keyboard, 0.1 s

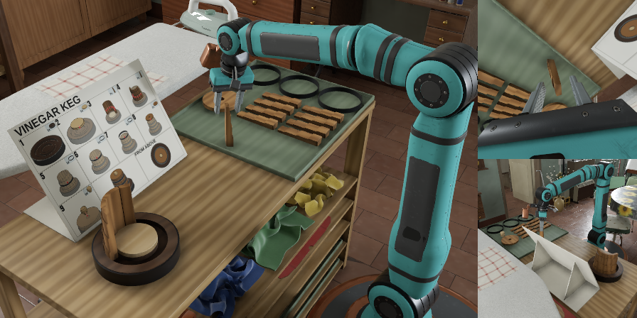R -32 806 1313, -13 99 8, -95 -10 -31, 48. Camera 938, 0 60 80, 100 0 0

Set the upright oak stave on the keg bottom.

> k1 e1 l1
